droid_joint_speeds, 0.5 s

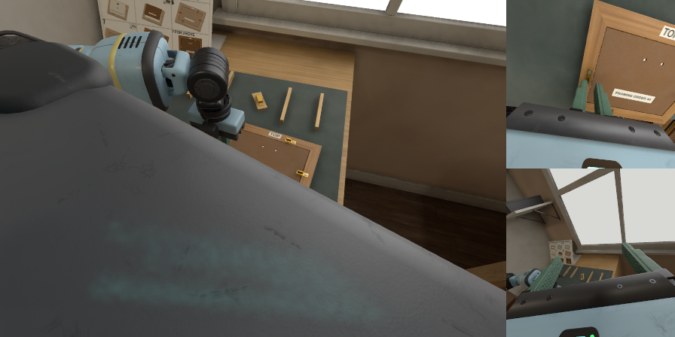R joints 75 41 -20 133 -116 69 33, 437 -133 519, 71 69 -11, 69 -72 -7, 110. L joints 69 64 -73 122 71 -86 -112, 359 294 65, -1 -1 -100, 19 -98 0, 14. Torso joints 498. Base. Head 32 59. Camera 97 36 556, 43 27 -86, 53 -85 0

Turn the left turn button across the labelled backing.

[0.00, 0.00, 0.00, 0.00, 0.00, 0.00, 0.00, 0.00, -0.03, 0.01, -0.01, -0.01, -0.03, 0.04, -0.02, 0.87, 0.000, 0.000, 0.000, 0.000, 0.00, 0.00]
